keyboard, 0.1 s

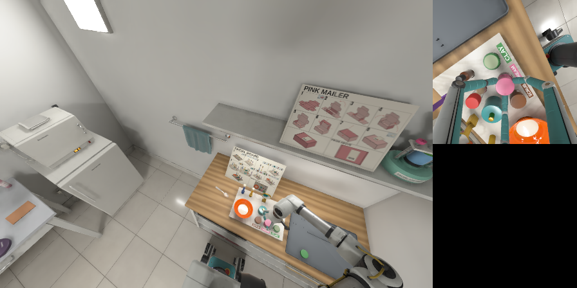R 351 1100 257, -1 100 -1, -100 -1 -5, 39, tips 0 -25 199, 22 13 199, -23 14 199. Base. Camera 1165, 0 74 67, 100 1 0

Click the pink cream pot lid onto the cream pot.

> a1 f1 x14
